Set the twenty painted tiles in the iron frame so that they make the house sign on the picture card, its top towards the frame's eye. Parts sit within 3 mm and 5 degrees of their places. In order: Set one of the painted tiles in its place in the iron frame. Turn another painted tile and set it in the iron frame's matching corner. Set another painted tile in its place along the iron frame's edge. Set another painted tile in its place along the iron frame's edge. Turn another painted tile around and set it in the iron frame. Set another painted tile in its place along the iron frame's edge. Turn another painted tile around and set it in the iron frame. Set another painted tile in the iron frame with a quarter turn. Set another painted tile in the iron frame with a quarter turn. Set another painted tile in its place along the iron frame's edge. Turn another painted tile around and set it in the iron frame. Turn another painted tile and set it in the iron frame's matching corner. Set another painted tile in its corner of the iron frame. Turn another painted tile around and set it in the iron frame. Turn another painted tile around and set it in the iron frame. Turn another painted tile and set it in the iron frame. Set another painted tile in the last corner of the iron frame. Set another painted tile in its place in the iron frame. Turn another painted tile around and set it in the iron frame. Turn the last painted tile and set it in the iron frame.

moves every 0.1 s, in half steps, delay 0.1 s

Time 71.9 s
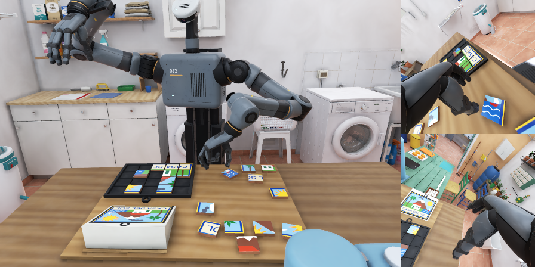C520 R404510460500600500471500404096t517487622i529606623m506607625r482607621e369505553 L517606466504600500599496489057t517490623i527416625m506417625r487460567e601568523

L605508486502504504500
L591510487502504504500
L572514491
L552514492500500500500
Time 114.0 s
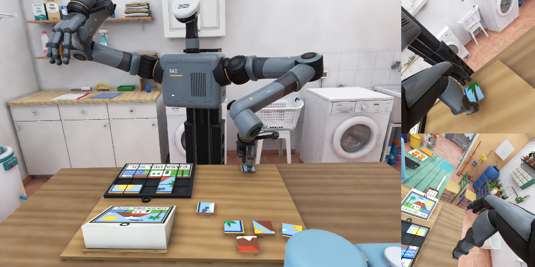C520 R404510460500600500471500404096t517487622i529606623m506607625r482607621e369505553 L541615481500600501495501400056t517489624i527417624m506417624r487460567e599529501

L500512500t500495500i500505500m500505500r500500501
Lt500496500i500505500m500505500r500500501
Li500505500m500505500
L500502500t499500500i500500501m500504500
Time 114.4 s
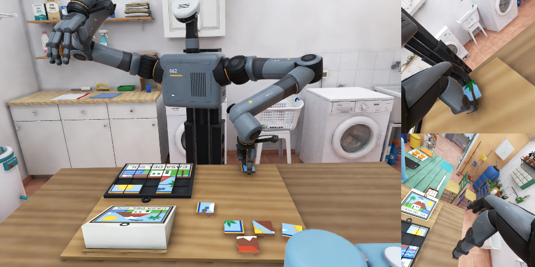C520 R404510460500600500471500404096t517487622i529606623m506607625r482607621e369505553 L541617481501600501494501400049t517487624i526422624m506421624r487460567e599529501

L500490500t500496500i500501500m500501500r500500499
L498474499500498500500t500491499i500502499m500501499r500500497
L491462495500488500500t501491499i500503499
L481458491499476502500t501491499i500504500m500504499r500500497
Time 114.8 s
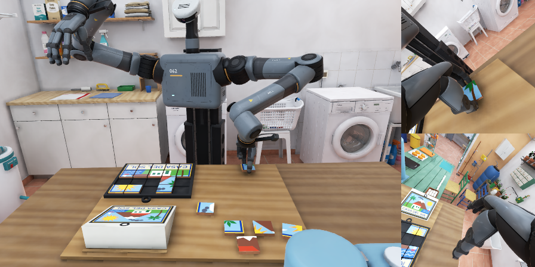C520 R404510460500600500471500404096t517487622i529606623m506607625r482607621e369505553 L541614480501600501496501400047t517485623i526422624m506422624r487460565e599527502

L466470484497460500500i500505500r500500497
L453482475497444500500t501493500r500500497
L444490467498428499500r500500497e497490497
L435490464497414500500
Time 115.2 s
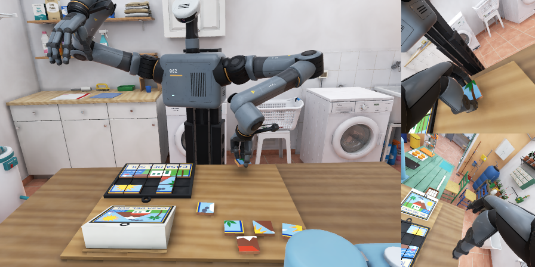C520 R404510460500600500471500404096t517487622i529606623m506607625r482607621e369506552 L533608476501600499530499405046t517485624i526422625m506422624r487460562e599525502

L433490465496410499500r500500497
L436490467497408497500
L436494470498408499500
L437496471496410499500t500492499r500499498
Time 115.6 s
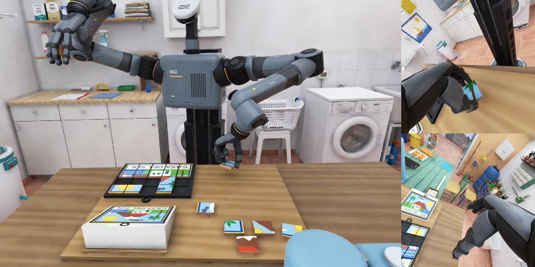C520 R404510460500600500471500404096t517487622i529606623m506607625r482607621e369506552 L519606469505600499583495444046t517485624i526422625m506422624r487460558e599524503

L442498475497416497500
L445496478498422499500
L448498481498426499500r500498499
L449500485498428499500
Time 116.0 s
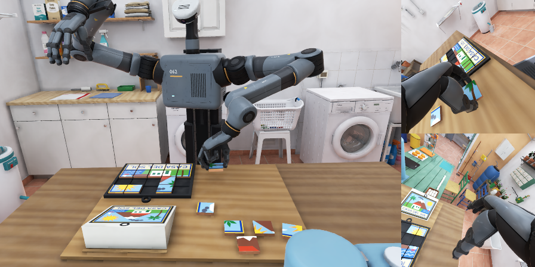C520 R404510460500600500471500404096t517487622i529606623m506607625r482607621e369506552 L506606463508600502600492503046t517485624i526422625m506422624r487459557e599525502

L450502488500426497500e493546481
Re499496502 L445502486501420498500e484580475
L442504484501412498500
L442504484500408497500
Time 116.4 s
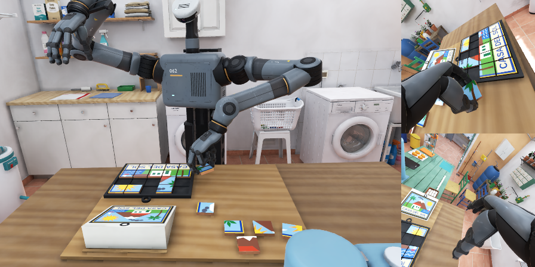C520 R404510460500600500471500404096t517487622i529606623m506607625r482607621e369505553 L494606460507599509576489564046t517485624i526422625m506422624r486457556e595539496

L444504485500410497500
L448506489500418497500
R499500502 L458506493500430497500
L469506496500446497500
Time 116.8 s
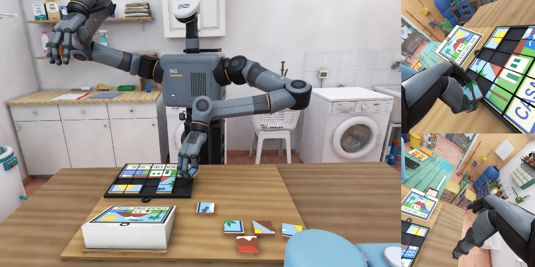C520 R404510460500600500471500404096t517487622i529606623m506607625r482607621e369505553 L484607457503599513531487594046t517485624i526422625m506422624r486457556e580555486

L480510498500460500500
R503500500 L489510498500476500500
L494512500500488500500
Le493498496
